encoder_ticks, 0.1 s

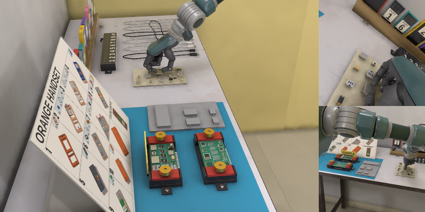R joints 56 73 -85 92 49 -31 46, 540 -399 19, 1 0 -100, 100 -7 1, 5, tips 18 32 106, 18 61 108, 6 44 71, -10 40 63, -21 39 57. Torso joints 707. Base. Camera 631 740 616, -7 -84 -54, -100 9 -2
2686,2881,1081,3090,2605,1695,2570,5,18,32,106,18,61,108,6,44,71,-10,40,63,-21,39,57,707,0,0,2048

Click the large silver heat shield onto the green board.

2709,2903,1096,3140,2618,1649,2567,4,18,33,106,18,59,107,6,44,70,-10,40,63,-21,39,56,707,0,0,2048
